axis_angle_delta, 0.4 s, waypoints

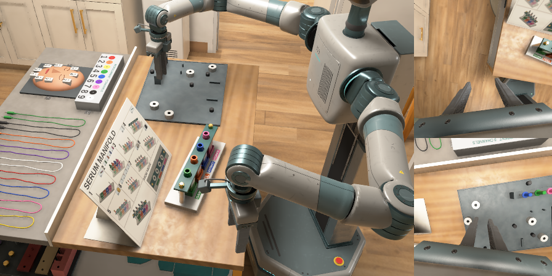R 651 -364 171, -1 0 -100, -56 -83 0, 28. L 554 519 277, 0 0 -100, 0 -100 0, 71. Base. Camera 754 1086 1181, -15 -71 -69, -98 19 2

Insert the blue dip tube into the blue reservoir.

right position: 0.1 -17.5 -1.2; rotation: -0.10 0.10 -0.99 1.3
left position: 0.0 -0.1 0.0
base: 0.0 0.0 0.0
